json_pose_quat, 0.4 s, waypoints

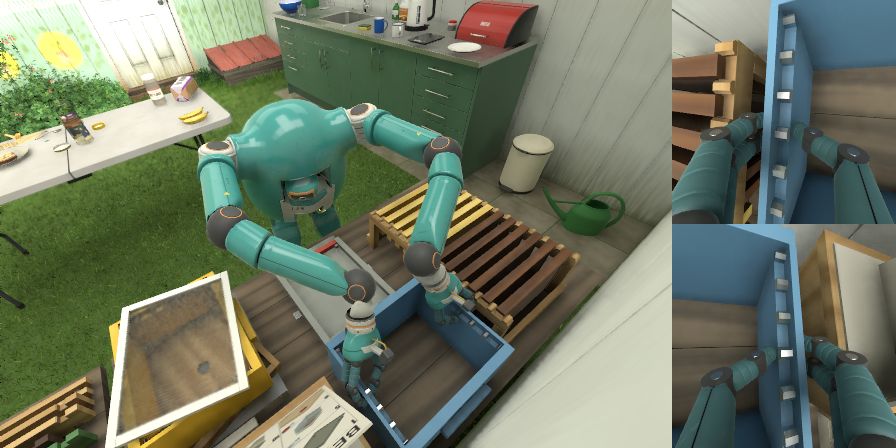R 751 -78 827, 56 -20 -81, 22 -90 37, 15, tips 0 -16 145, 12 18 147, -12 14 146. L 681 208 826, 24 42 -88, 24 -90 -36, 15, tips 0 16 144, 12 -17 146, -12 -15 145. Base. Camera 933 -159 1528, -68 21 -70, 37 93 -8
{"right": {"position": [0.751, -0.078, 0.827], "rotation": [0.153, 0.936, 0.161, 0.272], "gripper": 0.015, "thumb": [0.000, -0.016, 0.145], "index": [0.012, 0.018, 0.147], "middle": [-0.012, 0.014, 0.146]}, "left": {"position": [0.681, 0.208, 0.826], "rotation": [0.202, -0.964, -0.095, -0.144], "gripper": 0.015, "thumb": [0.000, 0.016, 0.144], "index": [0.012, -0.017, 0.146], "middle": [-0.012, -0.015, 0.145]}, "base": [0.000, 0.000, 0.000]}

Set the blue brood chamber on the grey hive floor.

{"right": {"position": [0.751, -0.078, 0.855], "rotation": [0.157, 0.935, 0.161, 0.274], "gripper": 0.001, "thumb": [0.000, 0.015, 0.128], "index": [0.012, -0.010, 0.134], "middle": [-0.012, -0.009, 0.134]}, "left": {"position": [0.681, 0.208, 0.853], "rotation": [0.204, -0.963, -0.094, -0.146], "gripper": 0.001, "thumb": [0.000, -0.013, 0.128], "index": [0.012, 0.008, 0.135], "middle": [-0.012, 0.007, 0.136]}}
